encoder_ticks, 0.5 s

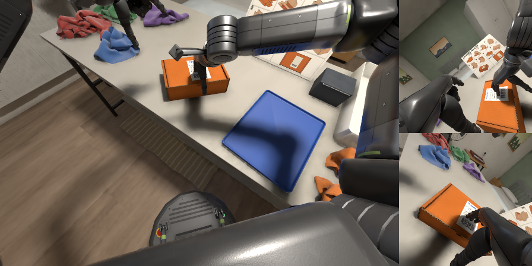R joints 120 37 -114 110 64 -64 81, 552 -127 872, 1 0 -100, 100 1 1, 96, tips 15 -12 123, 21 106 124, 5 108 125, -12 107 122, -27 101 104. L joints 93 30 -58 88 85 -57 -3, 607 12 1031, 22 -34 -91, -50 77 -41, 72, tips 15 12 122, 16 -106 123, 7 -44 74, -10 -40 66, -21 -39 60. Torso joints 182. Base. Camera 146 -17 1245, 45 -14 -88, -22 -97 4
3416,2471,756,3300,2772,1318,2971,96,15,-12,123,21,106,124,5,108,125,-12,107,122,-27,101,104,3102,2391,1385,3049,3016,1401,2014,72,15,12,122,16,-106,123,7,-44,74,-10,-40,66,-21,-39,60,182,0,0,2048

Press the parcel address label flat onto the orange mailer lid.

3420,2484,739,3352,2750,1312,3015,96,15,-11,123,22,106,124,4,104,126,-12,107,122,-28,104,102,3101,2389,1384,3046,3017,1400,2013,72,15,12,122,16,-106,123,7,-44,74,-10,-40,65,-21,-39,60,183,0,0,2048
